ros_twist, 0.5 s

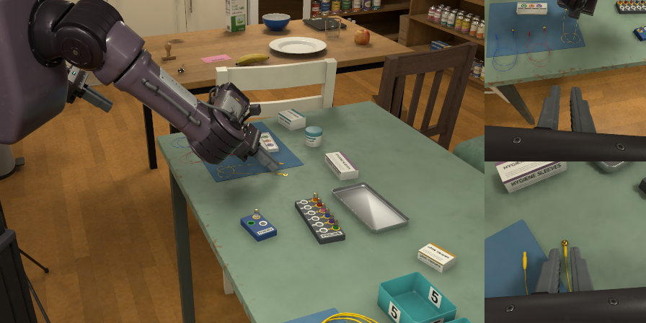R 485 -461 28, 9 -73 -68, -99 -13 0, 12. L 368 -57 204, 29 -71 -64, -93 -38 0, 12. Camera -760 -752 731, 84 26 -48, 28 -96 -2

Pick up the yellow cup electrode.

right_twist: {linear: {x: 0.001, y: -0.007, z: -0.024}, angular: {x: 0.00, y: 0.00, z: 0.00}}
right_gripper: {position: 0.012}
left_twist: {linear: {x: 0.000, y: 0.000, z: 0.000}, angular: {x: 0.00, y: 0.00, z: 0.00}}
left_gripper: {position: 0.012}
